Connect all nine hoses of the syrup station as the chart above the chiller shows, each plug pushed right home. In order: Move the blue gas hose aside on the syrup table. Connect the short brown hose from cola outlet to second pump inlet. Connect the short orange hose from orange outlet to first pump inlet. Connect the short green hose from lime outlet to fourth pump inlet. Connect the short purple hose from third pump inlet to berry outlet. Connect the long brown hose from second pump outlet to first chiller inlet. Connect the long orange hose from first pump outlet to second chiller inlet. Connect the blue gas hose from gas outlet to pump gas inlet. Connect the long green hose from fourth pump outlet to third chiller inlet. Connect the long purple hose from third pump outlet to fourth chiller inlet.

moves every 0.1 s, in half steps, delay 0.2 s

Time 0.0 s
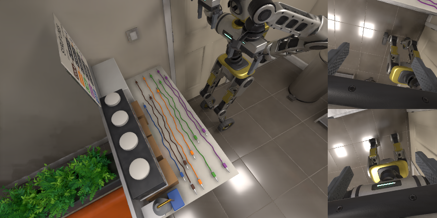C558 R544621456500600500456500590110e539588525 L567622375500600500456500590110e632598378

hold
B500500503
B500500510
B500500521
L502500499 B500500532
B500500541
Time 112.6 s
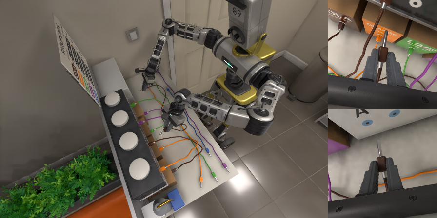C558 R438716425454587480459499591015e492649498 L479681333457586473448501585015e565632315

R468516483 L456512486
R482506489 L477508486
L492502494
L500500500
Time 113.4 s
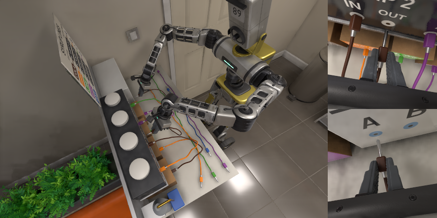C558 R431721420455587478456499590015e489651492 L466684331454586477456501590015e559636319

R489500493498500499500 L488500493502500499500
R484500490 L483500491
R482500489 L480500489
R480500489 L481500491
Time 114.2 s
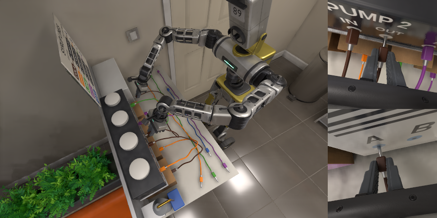C558 R426722417456587478456501590015e488652487 L461684328455586478456500590015e555638322

R481500493 L484502490499500502500
R478500490497500503500 L480502489
R476502489 L477502486e495494510
R473502487 L475502485e495496510
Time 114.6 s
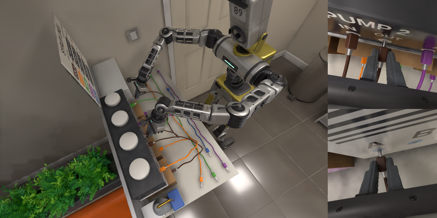C558 R425722417456587478456500590015e487653485 L459684327455586478456500590015e554639324

R471502488 L477502486
R476502490 L482502489
R478502490 L484502490
hold
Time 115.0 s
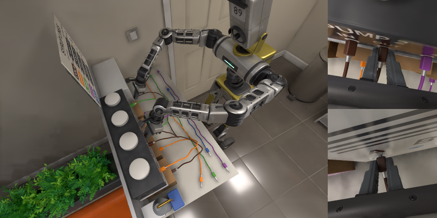C558 R423722416456587478456501590015e487653484 L457684326454586478456500590015e552638326

hold
hold
R491500497 L492502494
R496500499 L498500499
R498500499
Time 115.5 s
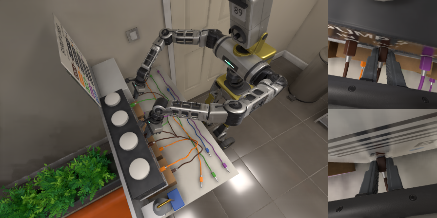C558 R422722416455587478456500590015e487653483 L457684326455586478456500590015e552639326

R498500499499500502512 L498500499499500502512
hold
hold
hold
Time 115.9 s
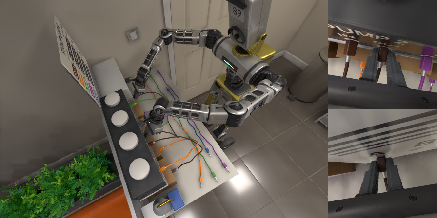C558 R422722415455586477456501590027e487653484 L457684326454586477456500590027e553638325

hold
hold
hold
R513474509e505478515 L515474508
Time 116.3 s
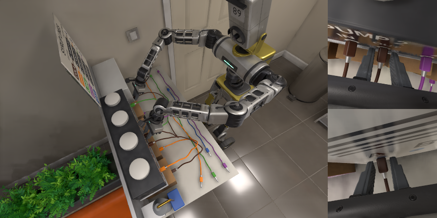C558 R422722415454586477456501590027e487653484 L457684326453585477456500590027e553638325

R528448517500502500500 L533448513500498500500
R534442529500512500500 L559440509500492500500
R532456538500522500500 L578454502500488500500
R519482542500530500500 L595478488502480499500
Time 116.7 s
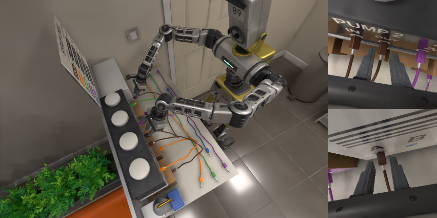C558 R427713419453586479459501591027e489648490 L464675328454585476454500589027e558632321

R509506543502536499500 L606500477501474498500e574480448
R504516543502538499500 L608512472501472498500e574482455
R504516541500538500500 L608514472501472498500
R504516543500538500500 L610514471501472498500
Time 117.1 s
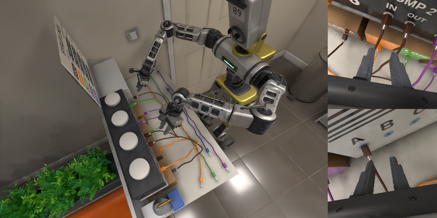C558 R430712428449586491484500599027e491647494 L485673324458585469440500580027e573627310

R504518543500538500500 L612514470501470498500
R504518543499538498500 L612514470501470498500
R504518543501538498500 L610516471501472498500
R504516543502538499500 L610518469501470498500e577512477
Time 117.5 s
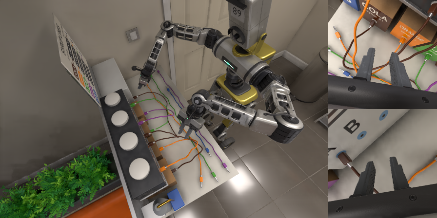C558 R431716437449586506512501599027e491648495 L509676318466586461424499565027e590628302

R506516540500538500500 L606524464501468498500e576516481
R504516543500538500500 L591538454501466498500e566524484
R504516543500538500500 L570556441501462498500
R504518541500538500500 L536572431501464498500
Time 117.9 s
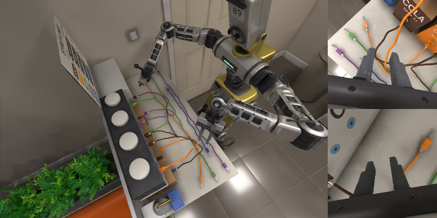C558 R432719447453586520540500592027e491649495 L531681310476586455411499547027e606632298

R504518541502538499500 L506580429499468498500
R504516541501536498500 L487582435499474498500
R504516543499536498500 L479584446500480500500
R504516543500538500500 L478586454500486500500e465520500
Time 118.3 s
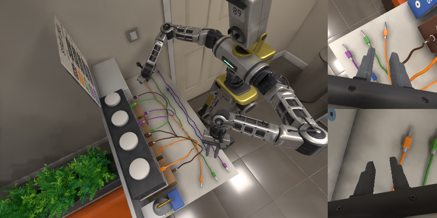C558 R432723454460586531562500579027e490651495 L535695297487587452403500526027e609638296

R506516542500538500500e499502498 L476586463500490500500
R504516541500536500500 L475586472
R503514537500534500500 L475584478
R505514530500528500500 L478572484
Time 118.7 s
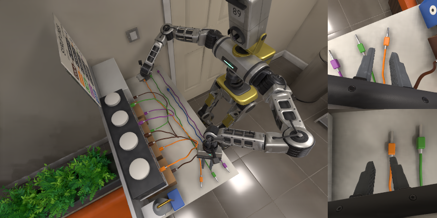C558 R433726465472586542583500556027e490652495 L529716287493587451401501515027e599645296

R503508522500522500500 L482556489
R502504514 L490530495
L498510499
R500500500500500500500 L500500500
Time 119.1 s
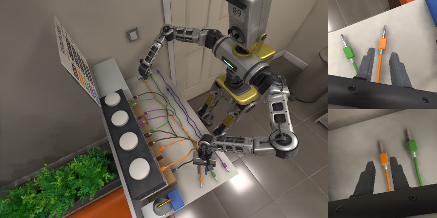C558 R434729470479586546591500542027e490654494 L526728284493587451401501516027e594649296

hold
R499502498
R502510493 L502500499500508500500
R505520490498502501500 L503502497498520501503
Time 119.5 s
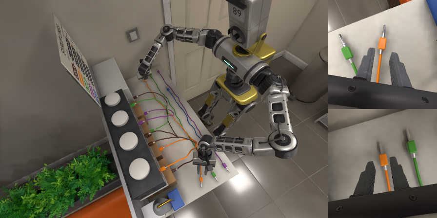C558 R434729470479586546591500541027e490654494 L526729284492587451401500516027e594650296

R500526500 L504508493498528501500
R495530512 L505516488501530502500
R494530514 L499530482500520500500
R495526512 L493542475500508500500
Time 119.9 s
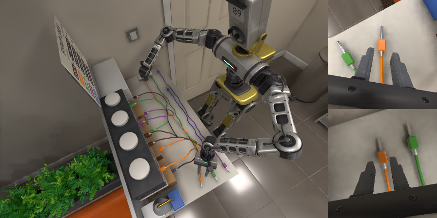C558 R434733469480587545591500540027e490655493 L526730283484586452405500531030e598650295

R494524508 L491542478e484510503
R496520507 L494534487
R499512504 L496518493
L499508498
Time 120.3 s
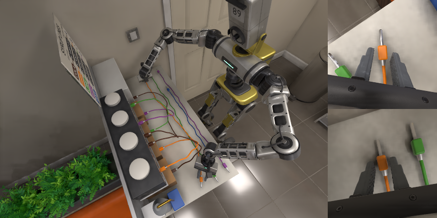C558 R433739472480587545591500541027e490658493 L525738279481586453407500537030e598653295

hold
hold
R500500500500500500473 L500500500500500500470
hold
hold
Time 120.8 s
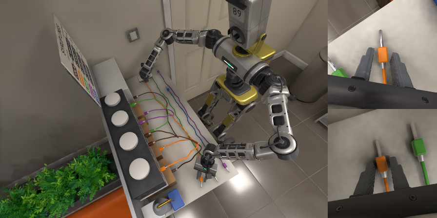C558 R433740472480587545591500541022e490659493 L525740278481586453407500537030e596654295

hold
hold
hold
R511472497 L503480511
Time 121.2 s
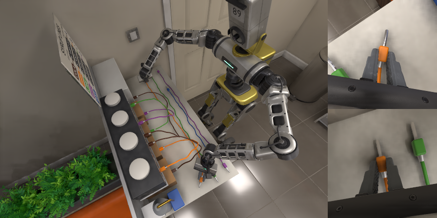C558 R433740472480587545591500541015e490659493 L525740278481586453407500537015e596654295

R522446491500496500500 L507460523
R532440482500484500500 L516448531500498500500
R535450477502472499500 L525446534500494500500
R532462476502466499500 L532446536500494500500
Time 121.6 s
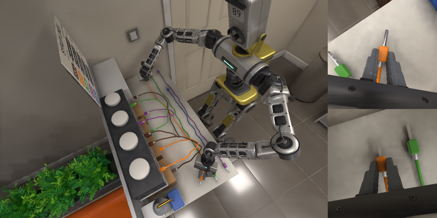C558 R436732471478587545590501543015e492655498 L526734281481586453407500537015e600652295

R530472476499464498500 L537448539499496498500e531476499
R530478476499464498500e513486523 L540450544
R528478475500464500500 L542450548
R527478473500464500500 L543452552502502499500
